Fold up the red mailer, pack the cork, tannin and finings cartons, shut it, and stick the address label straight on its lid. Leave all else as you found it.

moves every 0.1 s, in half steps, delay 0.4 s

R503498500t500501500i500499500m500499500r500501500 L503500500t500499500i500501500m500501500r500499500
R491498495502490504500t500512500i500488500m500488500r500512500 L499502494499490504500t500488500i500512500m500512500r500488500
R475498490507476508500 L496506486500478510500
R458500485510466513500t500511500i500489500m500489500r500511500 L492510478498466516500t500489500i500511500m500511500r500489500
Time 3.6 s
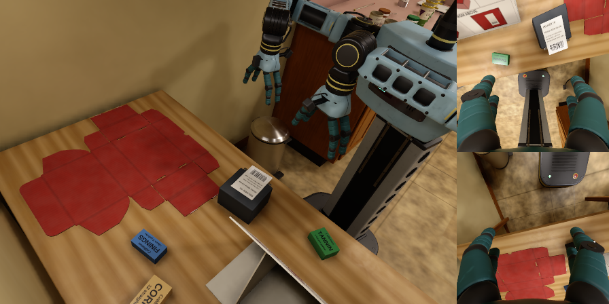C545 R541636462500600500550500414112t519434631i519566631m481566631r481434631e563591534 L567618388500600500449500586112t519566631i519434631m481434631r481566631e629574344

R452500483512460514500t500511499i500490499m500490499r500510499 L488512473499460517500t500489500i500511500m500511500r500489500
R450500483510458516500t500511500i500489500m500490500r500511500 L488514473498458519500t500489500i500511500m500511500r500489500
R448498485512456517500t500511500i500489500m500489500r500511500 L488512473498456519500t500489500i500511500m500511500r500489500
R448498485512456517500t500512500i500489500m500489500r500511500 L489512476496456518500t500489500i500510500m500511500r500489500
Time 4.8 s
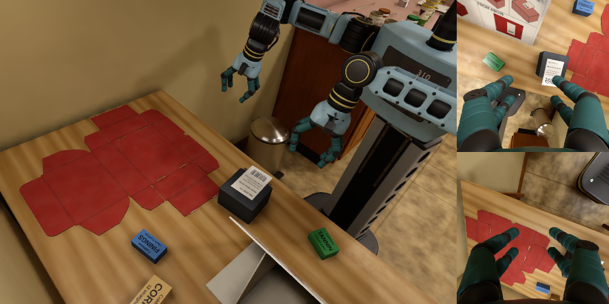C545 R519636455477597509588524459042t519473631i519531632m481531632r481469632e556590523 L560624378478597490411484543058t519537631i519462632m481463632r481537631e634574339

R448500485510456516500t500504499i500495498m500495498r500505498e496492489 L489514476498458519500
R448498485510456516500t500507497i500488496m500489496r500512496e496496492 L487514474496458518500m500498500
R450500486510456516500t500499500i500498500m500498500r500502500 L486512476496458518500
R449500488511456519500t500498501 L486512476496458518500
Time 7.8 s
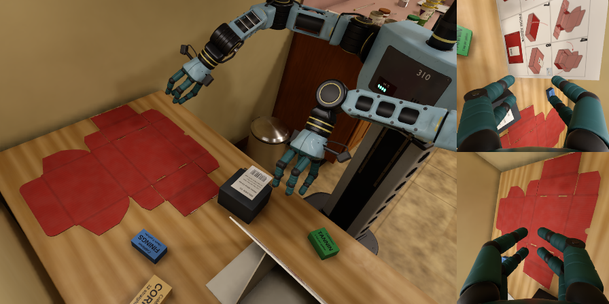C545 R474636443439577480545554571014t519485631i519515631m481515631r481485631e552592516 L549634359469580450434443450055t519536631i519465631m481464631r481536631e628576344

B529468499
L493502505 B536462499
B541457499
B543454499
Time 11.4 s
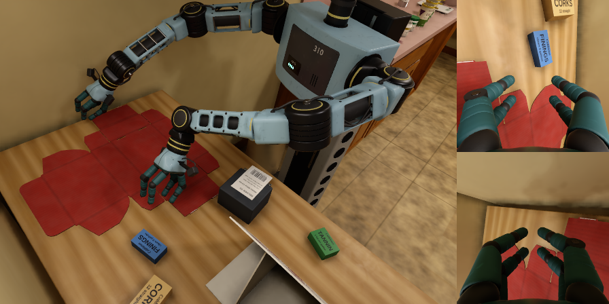C545 R395673458440577481546554571014t519485631i519515631m481515631r481485631e483607518 L469671374469581450433444451055t519536631i519464631m481464631r481536631e552597371

R501524498 L501524498
R501546498 L501546498
R501556498 L501556498
R503554500 L501556498
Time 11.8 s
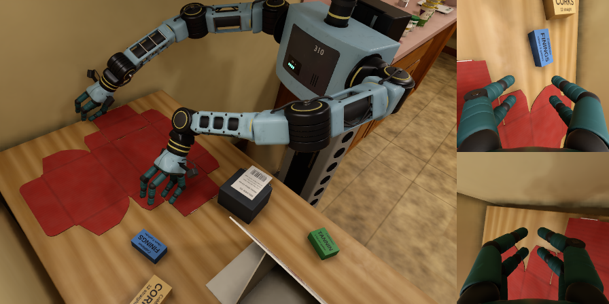C545 R395674458439577481546554571014t519485631i519515631m481515631r481485631e483608517 L469672374468580450434443451055t519536631i519464631m481464631r481536631e551598372

R503542500 L503544500
R508532503500500500500 L506532502501500498500
R519516518504502495500 L518520519507498495500
R536510536511504489500m500503501 L532516538511496489500
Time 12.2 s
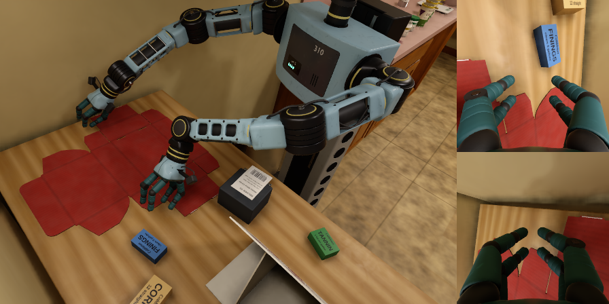C545 R394682458439577481546554571014t519485631i519515631m481515631r481485631e484611514 L469679373469581450434443450055t519536631i519464631m481464631r481536631e551602373

R545506553520508480500m500506502e495478532 L544512555519496479500m500492501e498498503
R550504565525512474500m500509503 L550512565524494473500m500488502e499498504
R558504571525514474500m500511504 L560512570527494473500i500498500m500485502e500500500
R567506573523512475500m500513504 L566512572524494476500m500482502
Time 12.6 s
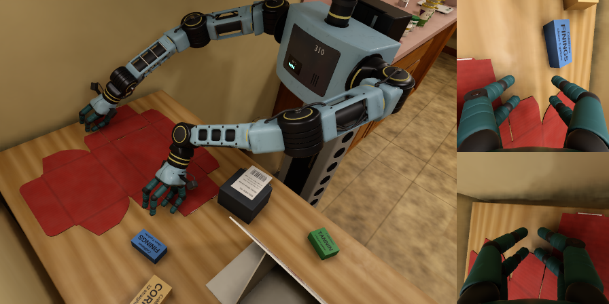C545 R396687459440578482547553571014t519485631i519515631m481509629r481485631e484614513 L470684375470582451434446449055t519536631i519464631m481472630r481536631e550606375

R570506576522510479500m500515505 L571512571521494476500i500496500m500480502
R573506575520510478500m500517505 L574512571519496476500i500496501m500477502
R567506570518508481500m500519506 L569514564516496480500m500475502
R557508560516508482500m500520506 L559514557514496483500m500474502
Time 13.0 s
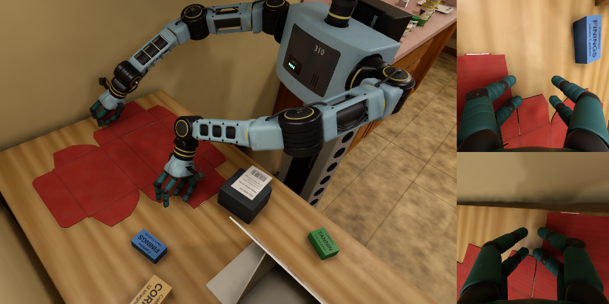C545 R405687470450587496557536573014t519485631i519515631m481507628r481485631e484610519 L479686386483591462429462440053t519536631i519467631m481475629r481536631e550605375

R537508540m500521506 L540512537510498487500m500472501
Rm500523506 L524512519i500499500m500471501
Rm500524506 Lm500470500
Rm500525506 Li500501500m500470500
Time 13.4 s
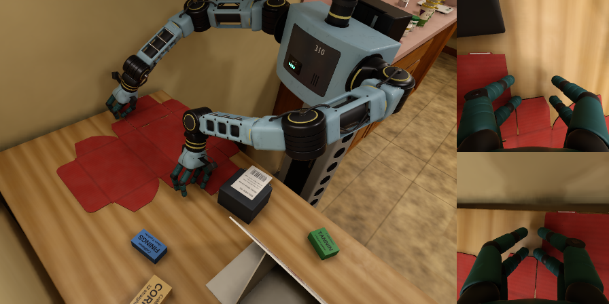C545 R416687482460591507565522573014t519485631i519515631m481508628r481485631e485607530 L490687398495596473427478435056t519536631i519464631m481473630r481536631e551605373

Rm500526506 Lm500469499
R505508507m500527506 Lm500468499
R505506507m500528506 L508508503m500468498
R505502507m500529506 L508506503m500469498
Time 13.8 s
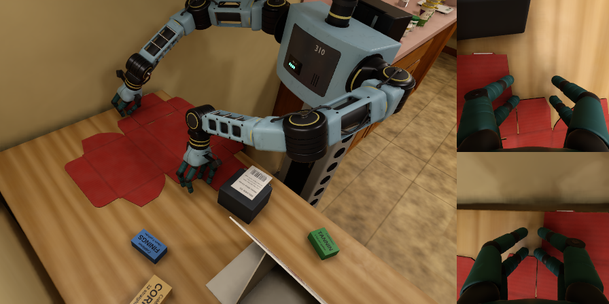C545 R419687485464592511567518573014t519485631i519515631m481509629r481485631e486606532 L494687401499597477427483433057t519536631i519463632m481470630r481536631e552606372

L508506503m500470498
Rm500527505
R502508507 Lm500481498
Lm500486498
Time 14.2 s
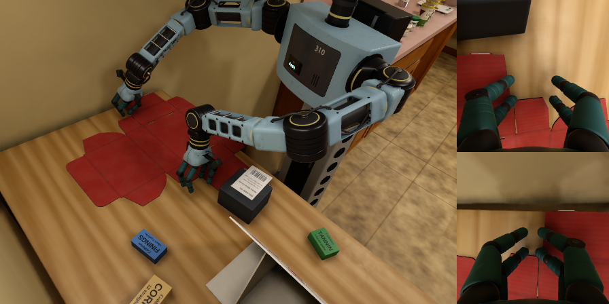C545 R420687485464593511567517573014t519485631i519515631m481512630r481485631e486606533 L494686401499597477427484433056t519536631i519464632m481463631r481536631e552606372

Lm500490499
Rm500523503 Lm500493499
Lm500495499
R502506507m500522503 L504506501m500497500
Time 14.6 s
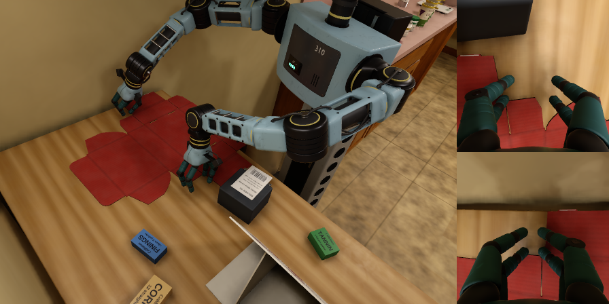C545 R420686486464593511567517572014t519485631i519515631m481517632r481485631e486606533 L494686401500597478427484433056t519536631i519464632m481452631r481536631e552605372

R502488504m500521503 L502488497m500499500
R503466502m500520503 L504464495m500501501
R525438497m500515503 L508436503499498502500m500505500
R555422492498500499500m500498500 L513420513503494502500m500510500
R587436480494498495500m500484498 L509438512509482505500m500510500
R609464469490498490500m500481496 L499466502518472506500
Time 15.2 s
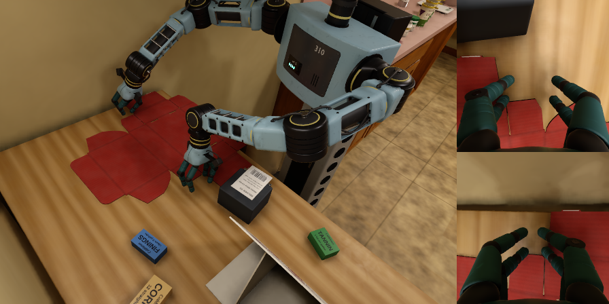C545 R420685486464593512567517573014t519485631i519515631m481527634r481485631e486605533 L494685401500597477427484433056t519536631i519464632m481452631r481536631e552605372

R622488458490498487500m500485497 L488488493523466506500m500504500
R624498455488498486500e510492520 L484498488527464508500
R627500455487498484500m500496499 L484498488527464508500
R627500455487498484500 L486498489527464508500
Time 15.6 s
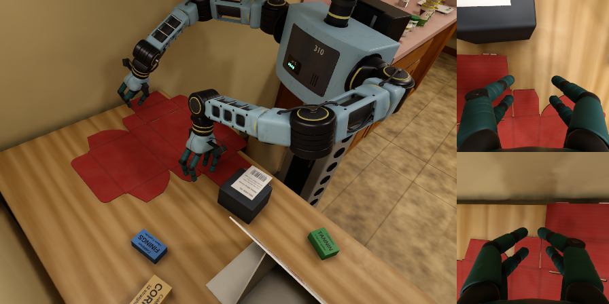C545 R429674484465593509566518573014t519485631i519515631m481527634r481485631e488601540 L495674403499598480432484429056t519536631i519464632m481461631r481536631e554600369

R630500455487500484500 L487496490527464508500
R630500455487498484500 L486498489525464510500
R630500455486498486500 L487498487525464510500
R627500455486498486500 L487498487525464510500
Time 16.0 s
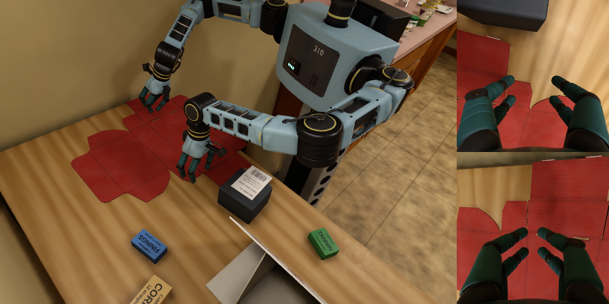C545 R450674476472596502567518572014t519485631i519515631m481516632r481485631e490600545 L492673402498600495449494414056t519536631i519464632m481463631r481536631e557601365

R629500456486498486500 L487498490527464508500
R620500457487498484500 L487498490527464508500
R588500470 L487500490527464508500
L487500490527464508500
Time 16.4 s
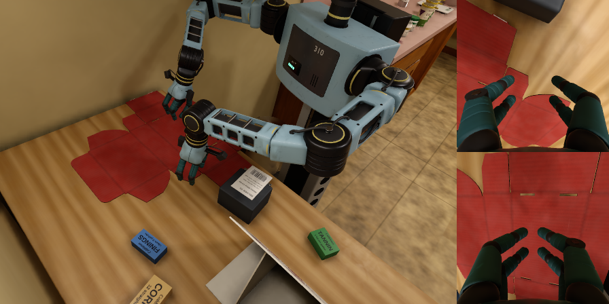C545 R472674468479598494567519571014t519485631i519515631m481515631r481485631e491601546 L489673400492599509470506405056t519536631i519464632m481463631r481536631e560604361

L487498490525464510500
L487498490525462510500
L486498492525464510500
L487500490527464508500e527512485
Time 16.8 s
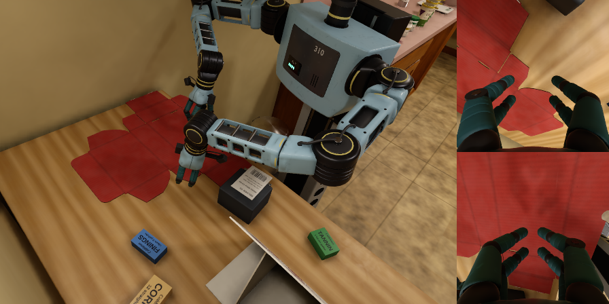C545 R491674462486598487568519571014t519485631i519515631m481515631r481485631e490603543 L487673399484596522490521403056t519536631i519464632m481463631r481536631e565607358

L487498490527464508500
L487500490527464508500
L486498492525464510500
L488498493525464510500
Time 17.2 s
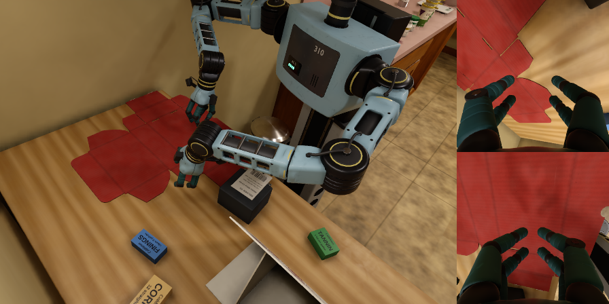C545 R491674461487598487568519571014t519485631i519515631m481515631r481485631e490603543 L484672397473591532510536407056t519536631i519464632m481463631r481536631e569610355

L488498493525464510500
R503498500 L487500490527464508500
L487500490527464508500
L488498493527462508500
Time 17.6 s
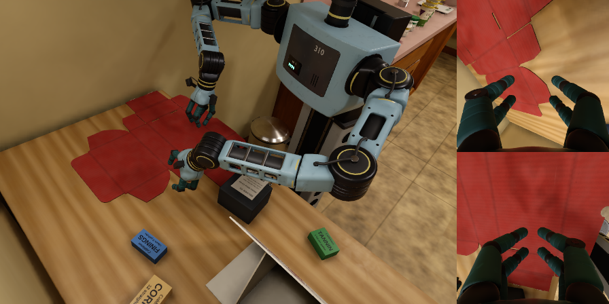C545 R491674461487598487568519571014t519485631i519515631m481515631r481485631e490603543 L480672396459583539529552420056t519536631i519464632m481463631r481536631e575613352

L488498493525462510500
L488498493525464510500
L488500493525464510500
L487500494525464510500
